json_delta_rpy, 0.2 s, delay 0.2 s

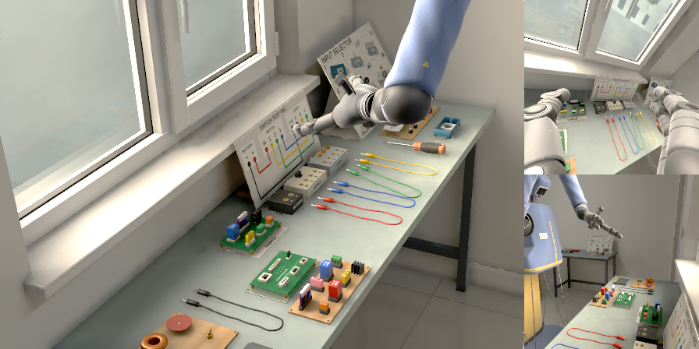R 699 -250 416, 78 -52 -33, -40 -84 37, 142, tips 0 -83 177, 15 81 179, -15 81 179. Camera 14 1255 1110, 44 -77 -46, -88 -47 -6

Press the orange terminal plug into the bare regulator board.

{"arm": {"position": {"x": 3.0, "y": 9.1, "z": -48.3}, "rotation": {"roll": 0.2, "pitch": 7.4, "yaw": 3.3}, "grip": 0.78, "thumb": {"thumb_x": 0.0, "thumb_y": 3.8, "thumb_z": 0.3}, "index": {"index_x": 0.0, "index_y": -1.4, "index_z": 0.3}, "middle": {"middle_x": 0.0, "middle_y": -1.4, "middle_z": 0.3}}}
